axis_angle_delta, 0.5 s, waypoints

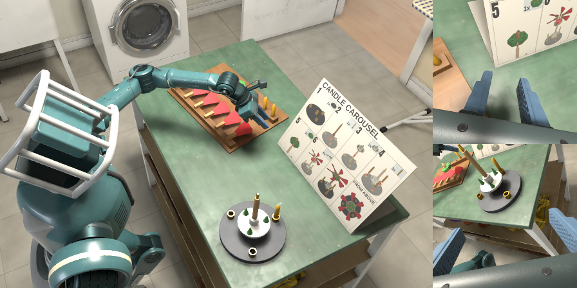R 318 -363 215, 57 65 -50, 58 -75 -31, 110. L 649 236 134, 59 -24 -77, -37 -93 1, 34. Base. Camera 224 -644 1180, 17 61 -77, 96 -27 0

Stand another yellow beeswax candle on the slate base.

right position: 0.0 0.0 0.0
left position: 4.2 14.7 -1.0; rotation: 0.02 -0.01 1.00 31.4
